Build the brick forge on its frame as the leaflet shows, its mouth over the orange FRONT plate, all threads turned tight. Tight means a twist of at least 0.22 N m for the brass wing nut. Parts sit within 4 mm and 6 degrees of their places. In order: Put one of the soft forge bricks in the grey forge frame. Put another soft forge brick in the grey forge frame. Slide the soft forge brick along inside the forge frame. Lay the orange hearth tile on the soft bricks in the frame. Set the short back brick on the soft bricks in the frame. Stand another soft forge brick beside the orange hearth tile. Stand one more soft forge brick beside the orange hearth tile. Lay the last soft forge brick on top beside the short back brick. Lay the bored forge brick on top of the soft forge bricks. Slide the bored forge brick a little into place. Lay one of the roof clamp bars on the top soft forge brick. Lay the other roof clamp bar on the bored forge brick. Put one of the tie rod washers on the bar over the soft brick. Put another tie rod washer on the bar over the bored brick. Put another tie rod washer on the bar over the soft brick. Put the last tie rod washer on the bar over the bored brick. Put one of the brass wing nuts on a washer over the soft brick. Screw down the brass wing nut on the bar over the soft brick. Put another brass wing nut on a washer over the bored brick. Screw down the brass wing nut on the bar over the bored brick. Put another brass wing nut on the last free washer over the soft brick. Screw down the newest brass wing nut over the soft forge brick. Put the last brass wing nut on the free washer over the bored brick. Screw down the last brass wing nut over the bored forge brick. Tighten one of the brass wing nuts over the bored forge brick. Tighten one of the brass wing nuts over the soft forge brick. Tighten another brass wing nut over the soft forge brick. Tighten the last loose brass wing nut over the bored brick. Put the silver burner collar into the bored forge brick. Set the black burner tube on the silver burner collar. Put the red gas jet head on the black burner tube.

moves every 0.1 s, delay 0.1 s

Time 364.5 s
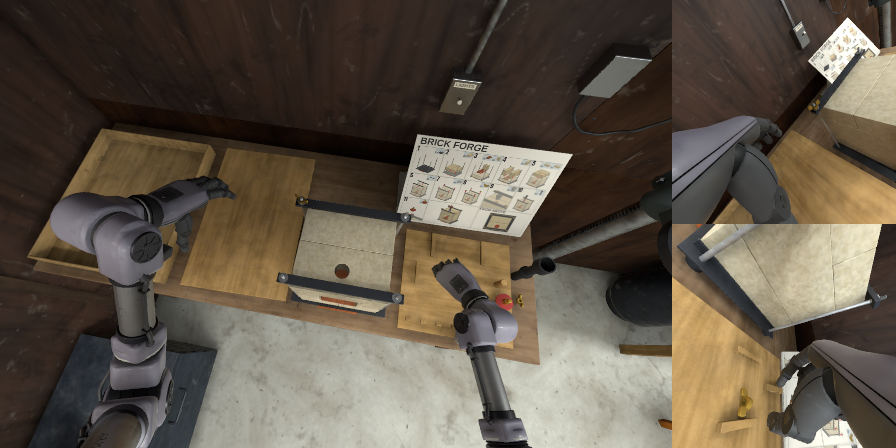C569 R583715293530582550425488564019t515522624i523570625m505543574r489540566l473537560e577646181 L432642305500600500450500413096t515525617i527382616m505381617r483381614l458387595e416644223 E500568

R500514495502496497500
R499505499
hold
R500500500
hold
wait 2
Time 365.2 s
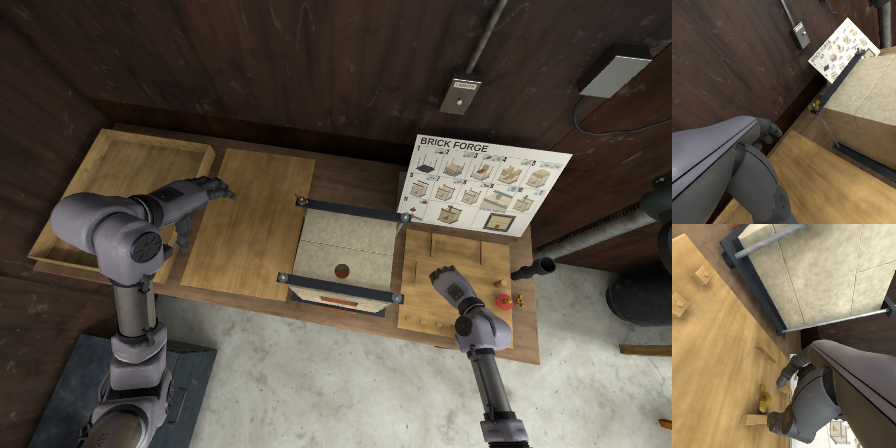C569 R583720291530579553421489560019t515522624i523570625m505543574r489540566l473537560e578646181 L432642305500600500450500413096t515525617i527382616m505381617r483381614l458387595e416644223 E500568

R502505505
R503509509
R501508507
R498507502
R495504502
